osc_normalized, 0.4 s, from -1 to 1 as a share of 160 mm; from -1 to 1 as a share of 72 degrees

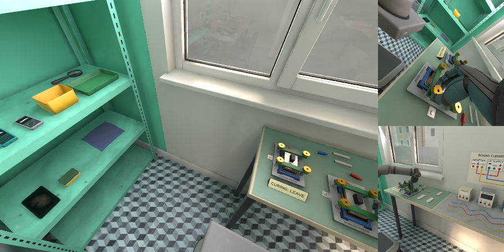R 397 -289 67, 0 0 -100, 18 98 0, 19, tips 13 22 105, 18 54 105, 3 53 106. Base. Head 26 45. Camera 12 193 593, 63 31 -71, 44 -90 0

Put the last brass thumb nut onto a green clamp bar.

[0.002, 0.004, -0.013, 0.000, 0.000, 0.000, 0.91, 0.000, 0.000, 0.000, 0.000, 0.000, 0.000, 0.000, 0.000, 0.000, 0.000, 0.000, 0.000, 0.000, 0.000]
